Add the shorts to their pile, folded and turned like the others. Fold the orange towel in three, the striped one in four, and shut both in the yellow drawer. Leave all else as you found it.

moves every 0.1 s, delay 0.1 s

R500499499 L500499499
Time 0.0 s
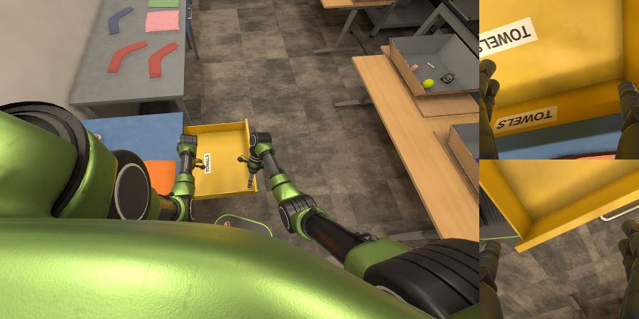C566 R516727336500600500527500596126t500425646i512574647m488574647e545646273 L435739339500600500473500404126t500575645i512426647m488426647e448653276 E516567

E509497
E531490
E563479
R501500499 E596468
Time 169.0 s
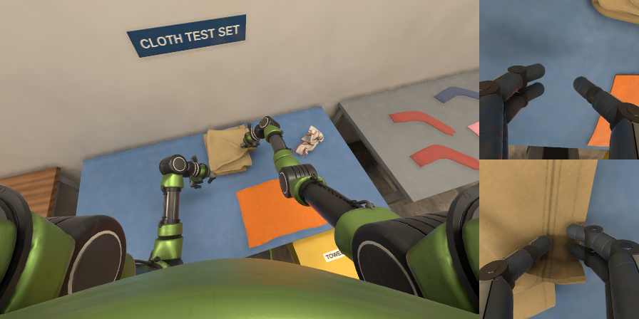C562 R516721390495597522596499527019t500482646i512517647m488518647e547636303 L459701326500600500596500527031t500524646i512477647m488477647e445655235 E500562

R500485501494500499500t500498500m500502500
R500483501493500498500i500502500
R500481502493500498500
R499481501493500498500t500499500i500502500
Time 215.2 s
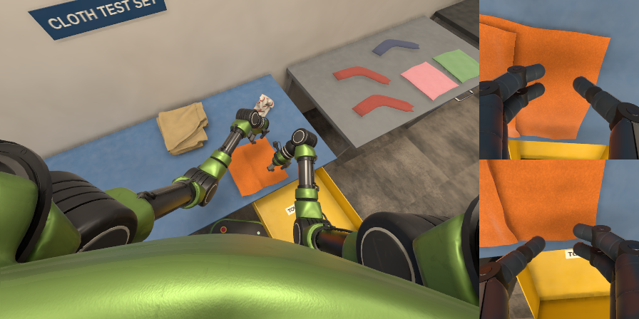C566 R547707334500600500591500542030t500476646i512523646m488523647e557653255 L525707376500600501589499545030t500524646i512477646m488477646e467643292 E505566

L503495501
hold
hold
hold
hold
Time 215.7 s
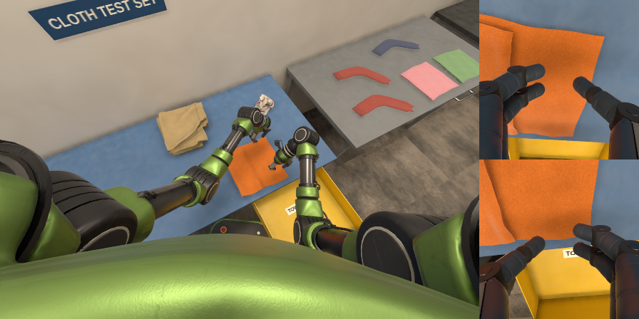C566 R548706335500600500591500542030t500476646i512523646m488523647e557653256 L526706377500600501589499545030t500524646i512477646m488477646e468643293 E505566

hold
R499499499 L499499499
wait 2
R500502499 L500502500
R501505499 L501506500
R503509499 L503510501
R503512500 L505512502
R504514500 L506513503
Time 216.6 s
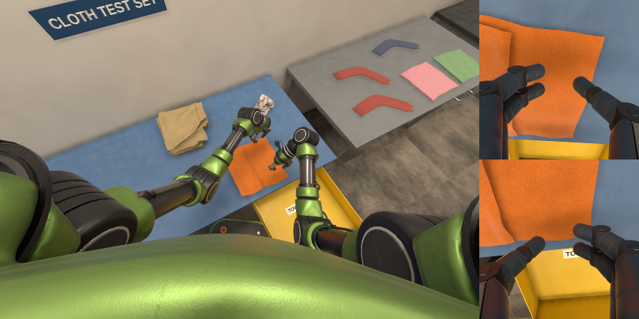C566 R549708335500600500591500542030t500476646i512523646m488523647e557653256 L526708377500600500589500545030t500524646i512477646m488477646e468642294 E505566

R504515500500501500500 L506515503
R505516500 L506516503
R505517500 L506517503
R505518500500501499500 L507518503500500500500
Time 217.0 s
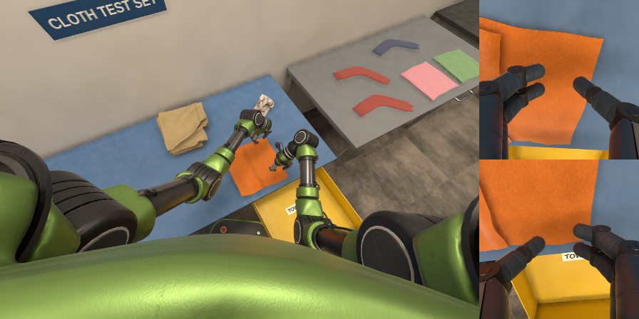C566 R550713335500600500591501541030t500476646i512523646m488523647e557653257 L528713378500600500589500545030t500524646i512477646m488477646e470640297 E505566

R505518500 L507519503
R505518501 L507518504
R505518501500501500500 L506518503
R504517500 L506517503
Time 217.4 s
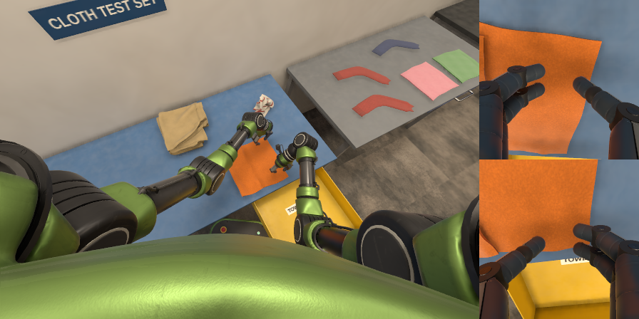C566 R552720336500600499591500540030t500476646i512523646m488523647e557653258 L531720380500600500589500545030t500524646i512477646m488477646e474636301 E505566

R504516500 L506516503
R504515500 L506515503
R504514500 L506514503
R503513500501501500500 L505512502
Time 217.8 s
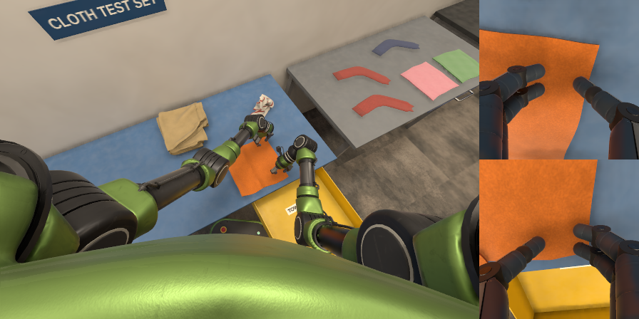C566 R553725336500600499592500540030t500476646i512523646m488523647e558653259 L533726381500600500589500545030t500524646i512477646m488477646e478631307 E505566

R503511500 L503510501
hold
hold
hold
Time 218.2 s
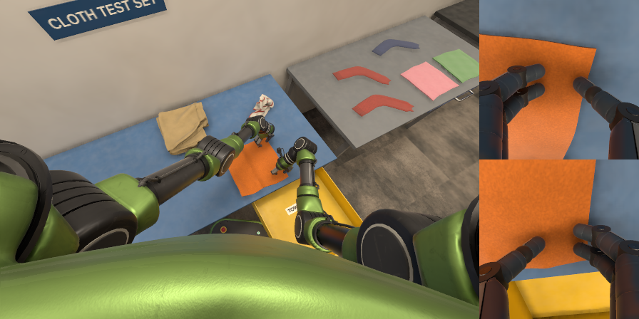C566 R555729336500600500592500539030t500476646i512523646m488523647e558653260 L534729382500600500589500545030t500524646i512477646m488477646e481625312 E505566

hold
hold
hold
hold
